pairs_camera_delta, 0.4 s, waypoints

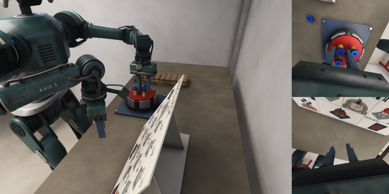R -140 103 596, 2 85 52, 22 51 -83, 35. L -8 -42 871, 3 85 52, -93 -17 33, 32. Base. Camera 531, -3 -85 -52

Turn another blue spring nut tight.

R: position x=+0 y=+0 z=+0 | L: position x=+0 y=+0 z=+0 rotation rx=-1.5 ry=-47.5 rz=-28.9
